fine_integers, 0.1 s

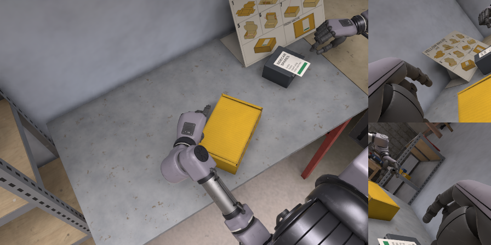R 440 -418 149, 30 61 -73, 32 66 68, 21, tips 15 21 124, 23 72 126, 5 43 74, -11 40 66, -27 37 60. L 476 84 154, 34 -47 -82, -48 66 -58, 65, tips 15 8 124, 25 -101 126, 5 -44 74, -11 -40 66, -27 -38 59. Base. Camera 78 389 1028, 43 -26 -86, -63 -77 -8
43961,-41769,14949,6206,27063,10680,2135,1519,2114,12416,2268,7159,12556,500,4340,7427,-1130,4006,6617,-2702,3749,5966,47641,8361,15388,-8668,26926,-8508,6489,1506,763,12419,2543,-10062,12550,500,-4390,7439,-1128,-3978,6598,-2714,-3802,5895,0,0,0

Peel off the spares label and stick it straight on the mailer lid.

43720,-41619,14810,6243,27078,10663,2122,1519,2086,12419,2251,7181,12559,500,4339,7391,-1131,4009,6667,-2703,3752,6018,47419,8515,15300,-8678,26949,-8474,6476,1517,765,12418,2527,-10008,12518,500,-4405,7369,-1150,-4013,6576,-2750,-3820,5825,255,-251,90
